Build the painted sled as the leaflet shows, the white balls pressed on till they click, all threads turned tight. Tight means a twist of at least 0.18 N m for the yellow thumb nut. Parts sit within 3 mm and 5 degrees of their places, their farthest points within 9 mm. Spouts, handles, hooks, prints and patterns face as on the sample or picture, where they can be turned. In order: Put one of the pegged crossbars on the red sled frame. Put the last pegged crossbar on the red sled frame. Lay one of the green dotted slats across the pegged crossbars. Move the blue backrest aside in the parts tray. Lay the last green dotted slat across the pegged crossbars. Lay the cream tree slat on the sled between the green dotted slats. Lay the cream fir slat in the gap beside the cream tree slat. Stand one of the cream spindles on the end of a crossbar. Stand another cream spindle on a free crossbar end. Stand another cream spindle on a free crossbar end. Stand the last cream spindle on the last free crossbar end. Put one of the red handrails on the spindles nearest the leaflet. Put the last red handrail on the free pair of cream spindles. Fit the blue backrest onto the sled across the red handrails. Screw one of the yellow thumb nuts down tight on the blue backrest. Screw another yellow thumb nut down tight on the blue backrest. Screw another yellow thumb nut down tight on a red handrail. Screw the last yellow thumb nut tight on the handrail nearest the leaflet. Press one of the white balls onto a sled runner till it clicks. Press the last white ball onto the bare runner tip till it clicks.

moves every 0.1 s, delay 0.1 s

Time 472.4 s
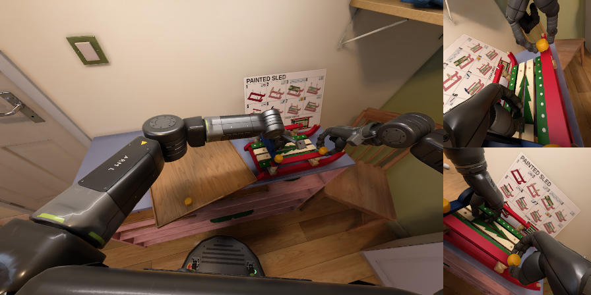C551 R596611338500600500481500598021t515530624i524565626m507565625r490540560l479540555e634560244 L556625350500600500427500432016t515468624i524438625m506438625r490460566l479461560e462569314 E503549

R501499502500549499500r500501498l500501498
R501500502500554499500
R501500503499557500500
R502499502499548499500t501520493i498490496m499492497r499501499l500501499
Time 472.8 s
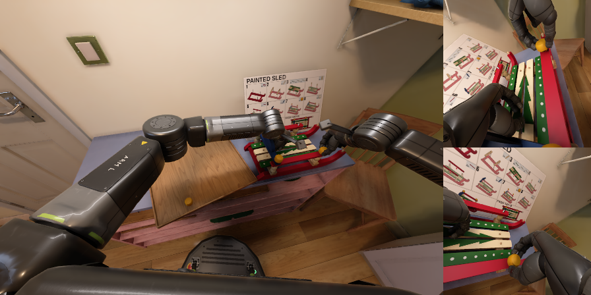C551 R596611338499600500546500589021t515529624i524565626m507565625r491541558l479540552e632563252 L556625350500600500427500432015t515468624i524438625m506438625r490460566l479461560e462569314 E503549

R501499502499526499500
hold
R502499501t503521493i499492497m500493497r500501499 Lm500500501
hold
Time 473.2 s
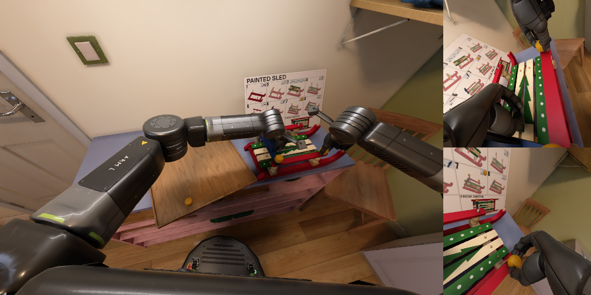C551 R596611338499600500579500561021t514528624i524563625m506564625r490541557l478541551e627568262 L557625350500600500427499432015t515468624i524438625m506438625r490460566l479461560e463569313 E503549

R499500501500500500500 Lt502512502
hold
hold
hold
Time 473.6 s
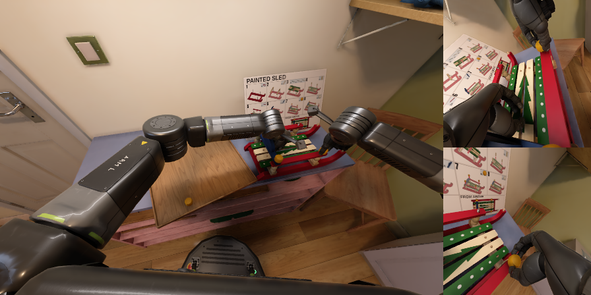C551 R595611338499600501579500561020t514529624i524564625m506564625r490542556l478541551e627568263 L557625350500600500427500432015t515468624i524438625m506438625r490460566l479461560e462569314 E503549

R499500501500500500500
Li500499501m500499501
Rt504521493i498491498r500501499
Lm500498501
Rt504520494
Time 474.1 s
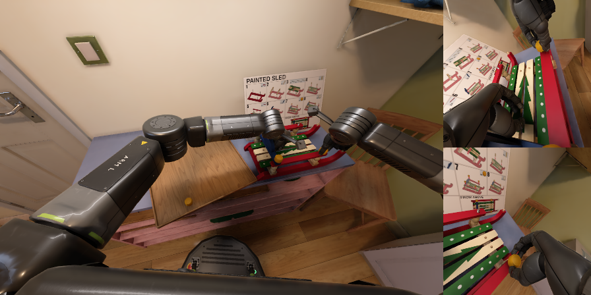C551 R595611338499600502579500561020t514529624i524564625m506565625r490543556l478541551e627568262 L557625350500600500427500432015t514468624i524438626m506438625r490460566l479461560e462569314 E503549

R500500501499499499500t502510498i499496499m500496499
R502499502498498499500t500499500i500500499m500499500r500499500
R502499502498493499500i500501500m500501500 Lt503511503
R502500501499485500500t500499500i500502500m500502500 Li499498500
R501501500499470500500t500500499i500503500m500503500 Lm500498501
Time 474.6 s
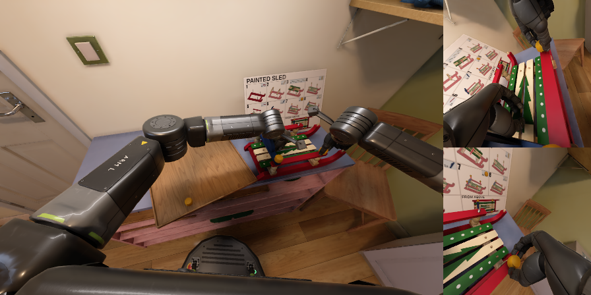C551 R596611338500600501577500564024t514525625i524564625m506565625r490542556l478541551e628568262 L557625350500600500427500432015t515468624i524438626m506438625r490460566l479461560e462569313 E503549

R501501500499454500500t499499499i500504500m500504500 Lm500498501
R500500500499447500500t499498499m500504500
R500500500500449500500t499498500 Lt502512502i501501500
R499500501500453500500i500501500r500499502l500499501
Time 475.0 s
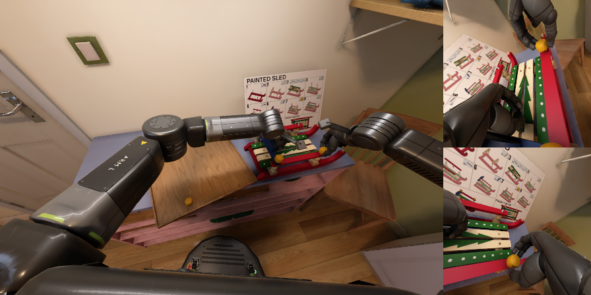C551 R596611338500600499530501595030t514524624i524568625m506569625r490542556l478541551e633563249 L557625350500600500427500432016t515467624i523437625m506437626r490460566l479461560e462569314 E503549

R500500502500455501500i500501500r500499506l500499503
R500500502500457501500t501501500r500499506l500499503 Lt502512502
R500500502501457501500t501501500r500499504l501499506
R499500502500457501500r500500502 Lt502512502
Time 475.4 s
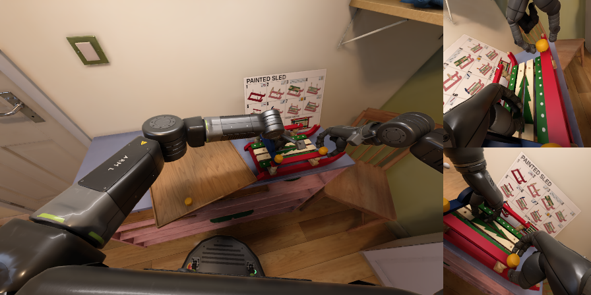C551 R596611338501600499466501594033t514522624i524570625m506570625r490541561l478540554e634560244 L556625350500600500427500432015t515468624i524438625m506438625r490460566l479461560e462569314 E503549

R499499502500456500500r500500502l500500503e495507520
R499500501500453500500l500500502
R499500501500446500500r500500502 Lt502512502
R498500501500441500500i499501500r500500502
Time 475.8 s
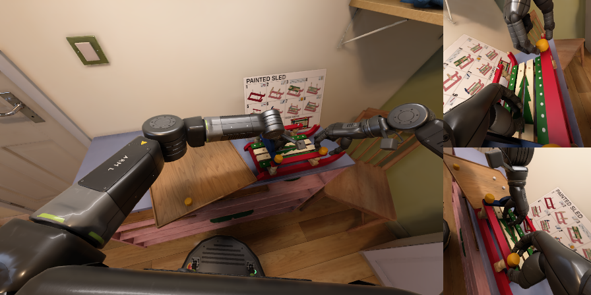C551 R596611338500600500417501556032t515523624i524570625m506570625r490540563l478540558e632563252 L556625350500600500427500432016t515468624i524438625m506438625r490460566l479461560e462569314 E503549

R499499501500439500500
R499499501500448500500
R499499501500470500500r500500501
Lm501497501
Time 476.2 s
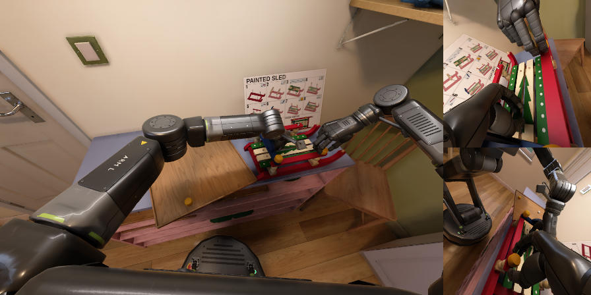C551 R596611338499600500402499478032t515523624i523571625m506570625r490540565l479540559e622568272 L556625350500600500427500432016t514469624i524438625m506438625r490460566l479461560e462569313 E503549

hold
hold
Rt500501500i500499500m500498500
R499500501500503499500t500504500i500495500m500495500 Li499500500
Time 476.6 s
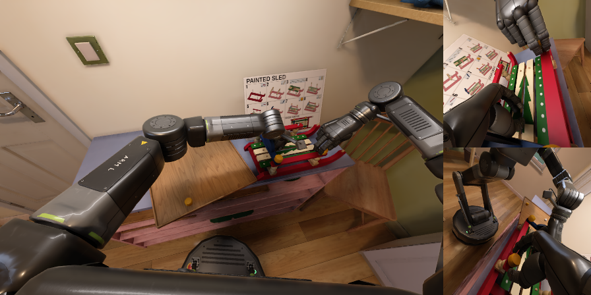C551 R596611338500600500404500470032t515523624i523571625m506570625r490540566l479540559e621568274 L556625350500600500427500432016t515468624i524438625m507438625r490460566l479461560e462569313 E503549

R499500500500508500500m500495500 Lt503511503
R500500500500514500500t500504500i500495500m500495500e508497488
R500500500500526500500t500504500i500501500m500499500
R500500501500539500500 Lt503512502m500498501
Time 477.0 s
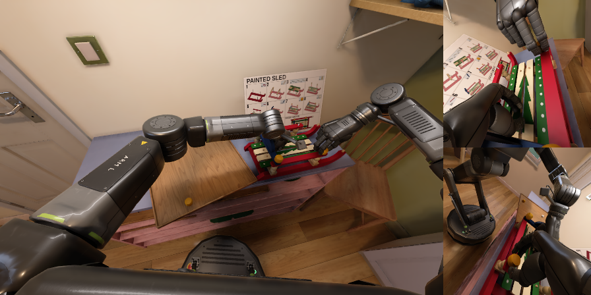C551 R596611338500600500402500481025t515527624i523567626m506567626r490540566l479540559e623568271 L557625350500600500427500432015t515468624i523438625m507437625r490460566l479461560e462569313 E503549

R501500501500546500500t500499500i500498500m500498499 Li500499500
R500500501500546500500t502510497i499492498m500492497r500500499l500500499 Li501500500m499499501
R500500501500547500500t503521492i499486496m499486494r500500497l500500497
R500500501500547500500t503529488i498483494m499484493 Li501499500
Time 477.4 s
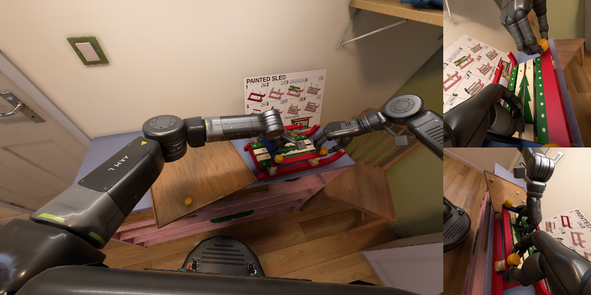C551 R596611338501600500408501539023t515529624i524567626m506566626r490540566l479540559e630566257 L556625350500600500427500432016t515468624i523438625m507437625r490460566l479461560e462569314 E503549

R500499500500546500500t503528489i498484495r500500497l501501497
R499499500501544500500r500500497l501501498
R499499501501542500500l501501498
R499499501500541500500r500500497l500500498
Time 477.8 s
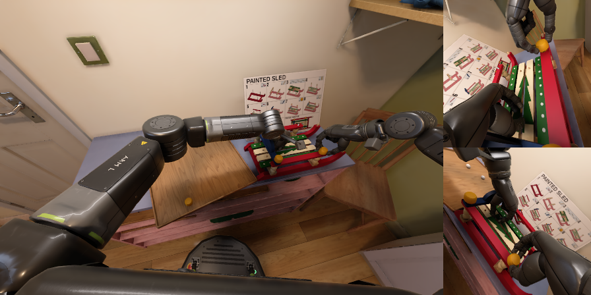C551 R596612338501600500450501587020t515530623i524566625m506564625r491540562l479540555e634561245 L556625350500600500427500432016t515468624i524437625m506437625r490460566l479461560e462569314 E503549

R499500501500542501500l500500498
R500499502500544500500r499500497l500500498e498504510
R500499502500546500500
R500499503500548500500r500501498l500501498 Lm501499501
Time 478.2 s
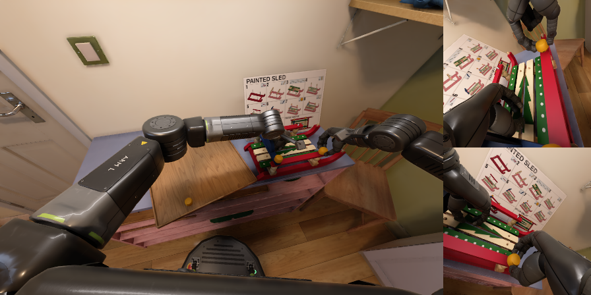C551 R596612338500600499507501600020t515530623i524566625m506564625r490540559l479541553e634561246 L556625350500600500427500432016t515468624i524437625m506437625r490460566l479461560e462569314 E503549

R500499503500547500500
R500499503500547499500e485515539
R501499503500537499500m500488495r499501499
R501499502500520499500 Lt502511502
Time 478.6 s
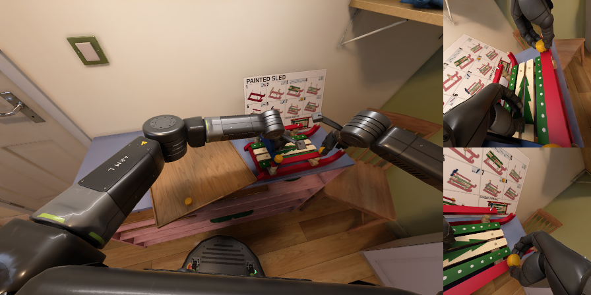C551 R596611338499600500568501573020t514529624i524565625m506563625r490541557l479542551e629567259 L556625350500600500427500432016t515468624i524437625m507438625r490460566l479461560e462569314 E503549

R501499502 Li499501500
Rt505529489r500502499
hold
R499500501
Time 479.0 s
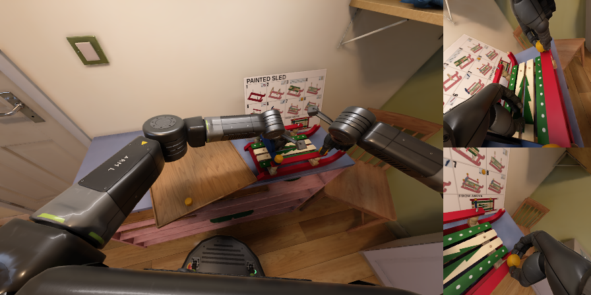C551 R596611338500600500580500560020t513529624i524564625m507563625r490543556l478542551e627568263 L557625350500600500427500432016t515468624i524438625m507438625r490460566l479461560e462569314 E503549

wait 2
Li500499500
Rt505525491i498488496m499489495 Lt502510502m499498500
R500500502500499500500t502511497i499495498m500495498
R501499503500496500500t500499500i500501500m500501500
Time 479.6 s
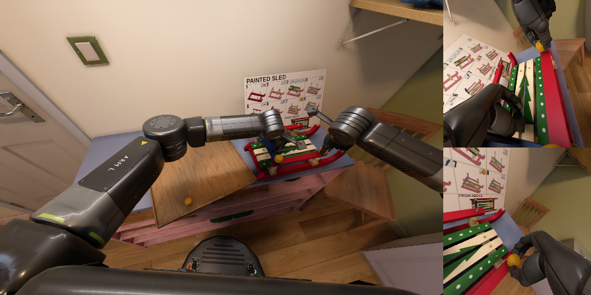C551 R596611338500600500580500560020t513529624i524565625m506563625r490543556l478542551e627568263 L557625350500600500427500432016t515468624i523438625m507438625r490460566l479461560e462569314 E503549

R501499503500490500500t500499500 Li501500501m500499501
R501500502500483500500t500499500i500502500m500502500
R500501501500468500500t500500499i500503500m500503500
R500501500499452500500t500498499i500505500m500505500 Li501499500
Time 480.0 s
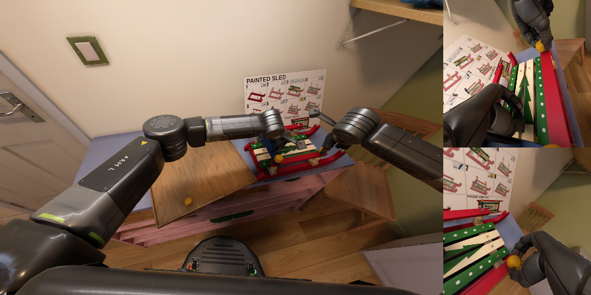C551 R596611338500600500571500571025t514525624i524566625m506565625r490543556l478542551e629567260 L557625350500600500427500432016t515469624i524439625m506437625r490460566l479461560e462569313 E503549

R501500500500446500500t500498500i500503500m500505500r500500503l501498503
R501499500501450500500t501498500r500498506l500498505 Li501498500m501500500
R499499501501453501500i500501500r500496505l500499504 Li500499500
R499499501500456501500t501500500r500498505l500499502 Li499500500
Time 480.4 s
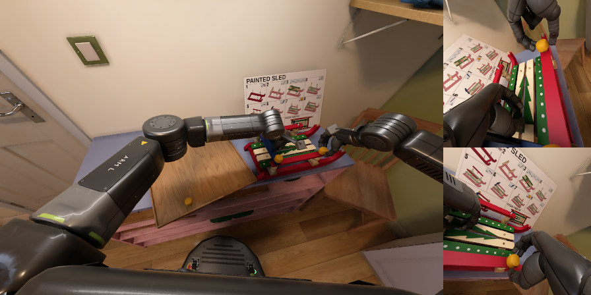C551 R596612338500600499510501600032t514523624i524570625m506570625r490543559l479540554e633561246 L556625350500600500427500432017t515469624i524438625m506437625r490460566l479461560e462569314 E503549

R499499501501457501500r500501503l500500502 Lm500500501
R500499501501457500500r500501503 Lt502509503
R500500502500457500500r500500502
R499500502500456500500l501500502e494508523
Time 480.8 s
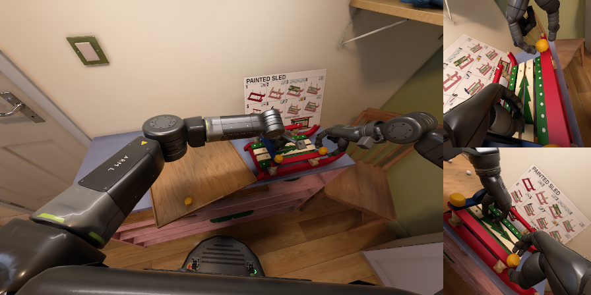C551 R596611338500600500450500587033t515523624i524571625m506570625r490541564l478540557e634560245 L556625350500600500427500432016t514468624i524438625m507438625r490460566l479461560e462569314 E503549

R499500501500452500500r500499501 Lt502510502
R499500501500445500500
R499501501500441500500r500500501l500500501
R498500502500439500500 Lt502511502
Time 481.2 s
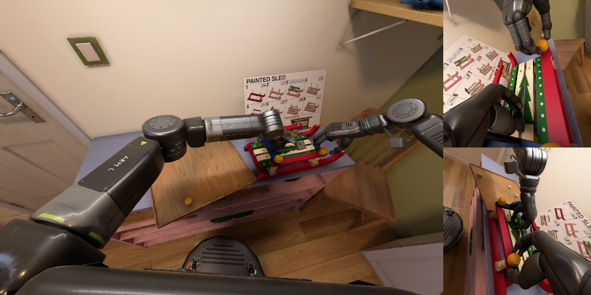C551 R596612338501600500406501535033t515523624i524571625m506570625r490540565l479539559e630565258 L556625350500600500427500432015t514468625i523438625m507437626r490460566l479461560e462569314 E503549

R499499501500452500500
R499499501499475500500
R500500500499493499500 Lm500500499
Lt502511501
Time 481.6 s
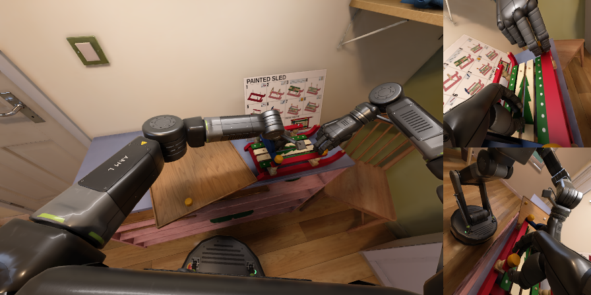C551 R596611338499600500404499471033t515523624i524571625m506570625r490540566l478539559e621568274 L557625350500600500427500432016t515468625i523438625m507438626r490460566l479461560e462569313 E503549

hold
Rt500501500i499498500m500498500
R499500501500501500500t500503500i499496500m500496500
R499500501500503500500m500496500e503497497
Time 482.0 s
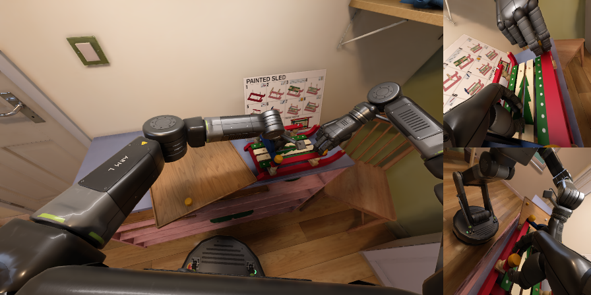C551 R596612338500600500404500470032t515523624i524570625m506570625r490540566l478539559e621568274 L557626350500600500427500432016t514469624i523439625m506438625r490460566l479461560e462569313 E503549

R500500500500507500500t500503500i500496500m500496500 Lt502509502
R500499500500514500500t500503500i500502500m500495500
R500499501500527500500t500503501i500502500m499500500
R500500501500539500500m500500499 Li501498500
